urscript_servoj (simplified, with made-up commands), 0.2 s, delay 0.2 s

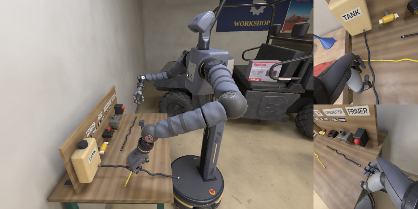R joints 15 52 -22 101 83 -66 36, 465 -227 106, -36 68 -64, 90 8 -42, 21, tips 15 29 124, 21 65 125, 4 65 125, -12 65 122, -27 68 110. L joints 73 75 -96 88 86 -45 27, 505 442 85, -26 -21 -94, -95 -12 29, 11, tips 17 -29 106, 18 -66 107, 6 -44 74, -10 -40 66, -22 -39 60. Torso joints 830. Base. Camera 492 964 655, -12 -89 -44, -99 15 -2
right: servoj([0.2701, 0.9089, -0.3842, 1.7649, 1.4475, -1.1588, 0.6330])
right: rq_move(199)
right: set_thumb([0.015, 0.029, 0.124])
right: set_index([0.021, 0.065, 0.125])
right: set_middle([0.004, 0.065, 0.125])
right: set_ring([-0.012, 0.065, 0.122])
right: set_little([-0.027, 0.068, 0.110])
left: servoj([1.2665, 1.3025, -1.6668, 1.5399, 1.4941, -0.7922, 0.4667])
left: rq_move(226)
left: set_thumb([0.017, -0.029, 0.106])
left: set_index([0.018, -0.066, 0.107])
left: set_middle([0.006, -0.044, 0.074])
left: set_ring([-0.010, -0.040, 0.066])
left: set_little([-0.022, -0.039, 0.060])
set_torso([0.830])
set_base([0.000, 0.000, 0.0000])

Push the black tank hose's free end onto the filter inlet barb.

right: rq_move(200)
right: set_thumb([0.015, 0.029, 0.125])
right: set_index([0.021, 0.065, 0.126])
right: set_middle([0.004, 0.064, 0.125])
right: set_ring([-0.012, 0.066, 0.122])
right: set_little([-0.027, 0.067, 0.110])
left: servoj([1.1551, 1.3985, -1.6260, 1.5517, 1.8267, -0.7227, -0.2717])
left: rq_move(225)
left: set_thumb([0.017, -0.028, 0.106])
left: set_index([0.017, -0.066, 0.107])
left: set_ring([-0.010, -0.041, 0.066])
left: set_little([-0.021, -0.039, 0.060])
set_base([0.000, 0.000, -0.0003])
